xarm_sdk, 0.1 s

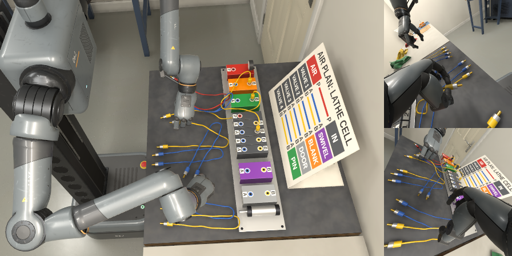R 435 -348 136, -1 0 -100, 57 82 0, 39, tips 17 9 116, 27 84 117, 6 44 75, -13 40 67. L 380 -45 84, -15 0 -99, 3 100 0, 2, tips 17 -32 108, 25 -55 110, 6 -45 64, -14 -43 56. Base. Camera 452 -737 1137, -2 54 -84, 100 -4 -5
right.set_servo_cartesian([435.3, -348.4, 135.7, -179.7, -0.5, 145.0])
right.set_gripper_position(342)
right.move_thumb(17.2, 8.9, 115.8)
right.move_index(27.2, 84.0, 116.9)
right.move_middle(5.6, 44.0, 74.6)
right.move_ring(-13.1, 40.1, 66.9)
left.set_servo_cartesian([380.4, -44.6, 84.3, -179.7, -8.9, 178.3])
left.set_gripper_position(16)
left.move_thumb(16.6, -31.6, 107.6)
left.move_index(24.6, -54.9, 109.7)
left.move_middle(5.6, -44.9, 63.6)
left.move_ring(-13.6, -43.1, 56.3)
base.move(0.0, 0.0, 0.0)

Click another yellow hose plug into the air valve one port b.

right.set_servo_cartesian([435.3, -348.1, 136.0, -179.7, -0.5, 145.0])
right.set_gripper_position(344)
right.move_thumb(17.0, 8.5, 116.2)
right.move_index(27.1, 83.6, 116.8)
right.move_middle(5.6, 44.0, 74.7)
right.move_ring(-13.1, 40.1, 67.2)
left.set_servo_cartesian([411.3, -42.8, 103.4, -176.9, -0.5, 178.1])
left.set_gripper_position(0)
left.move_thumb(18.8, -42.4, 102.5)
left.move_index(23.6, -42.9, 101.7)
left.move_ring(-13.4, -42.7, 56.6)
